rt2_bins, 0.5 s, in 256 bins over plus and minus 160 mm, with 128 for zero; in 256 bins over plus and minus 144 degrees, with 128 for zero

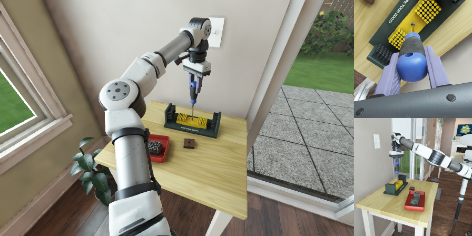R 790 -238 212, 1 -1 -100, 92 40 0, 32. Base. Head -14 38. Camera 253 -21 503, 76 -19 -62, -25 -97 0

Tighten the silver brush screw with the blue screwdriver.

0 128 128 128 128 128 94 203 128 128 128 128 128
